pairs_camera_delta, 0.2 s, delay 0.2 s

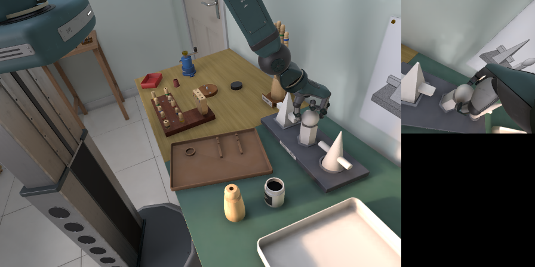R 324 -52 721, 17 74 65, 98 -14 -10, 32, tips 16 14 124, 15 78 125, 6 45 63. Camera 602, -17 -74 -65

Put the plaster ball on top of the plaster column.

rotation rx=-0.1 ry=+0.1 rz=+0.1 grip=+20 thumb thumb_x=+0 thumb_y=-13 thumb_z=+0 index index_x=+1 index_y=+15 index_z=+0 middle middle_x=+0 middle_y=-1 middle_z=+9
